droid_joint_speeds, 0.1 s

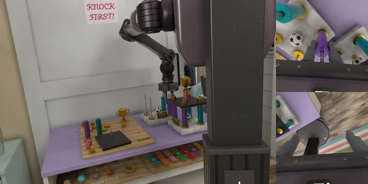R joints 120 46 -112 122 -79 17 163, 407 -178 335, 0 0 -100, 0 -100 0, 110. L joints 88 27 -120 77 -59 5 -62, 536 179 113, 0 0 -100, -39 -92 0, 27. Torso joints 817. Base. Camera -740 181 459, 97 14 -21, 12 -99 -9

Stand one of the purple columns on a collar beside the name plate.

[0.00, 0.00, 0.00, 0.00, 0.00, 0.00, 0.00, 0.00, 0.00, -0.01, 0.00, -0.02, 0.00, 0.01, 0.00, 0.66, -0.001, 0.000, 0.000, 0.00]
